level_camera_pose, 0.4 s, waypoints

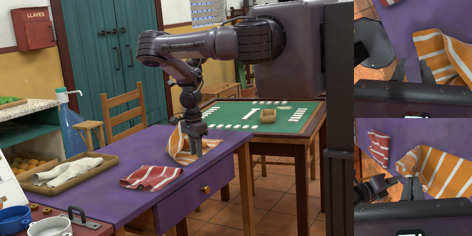R -8 401 1653, -24 80 -55, 8 58 81, 2. L 18 504 1476, 0 100 0, -53 0 85, 30. Base. Camera 1341, -3 24 97, 99 11 0
R498600663476580445508558581002 L505626619500600500447500585030 B500500500

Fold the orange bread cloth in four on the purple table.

L499626616500600500463500593030
